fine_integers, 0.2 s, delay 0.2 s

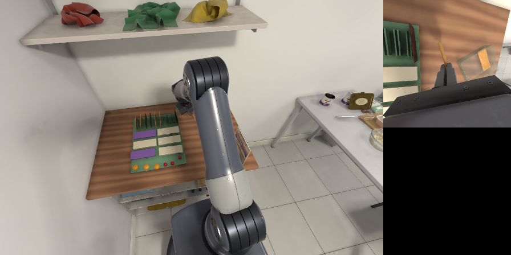R 643 -36 97, 22 -25 -94, 26 -91 31, 3. Base. Head -16 50. Camera 16 133 741, 62 -17 -77, -27 -96 0
64302,-3580,9715,28091,4270,2570,346,0,0,0,-2708,8713

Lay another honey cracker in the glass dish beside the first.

60584,-13616,9046,26519,6019,2748,658,9,16,-2,-2696,8713
